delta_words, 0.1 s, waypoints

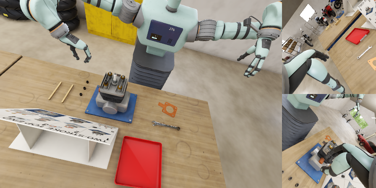R -182 406 453, 0 100 0, 99 0 -13, 23, tips 12 22 104, 20 57 105, 6 57 105. L 500 268 409, 0 100 0, 15 0 99, 81, tips 13 10 103, 18 -89 104, 3 -90 105. Base. Camera 665, 17 79 59, 98 -20 0

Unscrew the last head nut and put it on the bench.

R right 85 up 22 near 68 cw 1 open 1t500500500i500501500m500500500 L near 1 B500499500
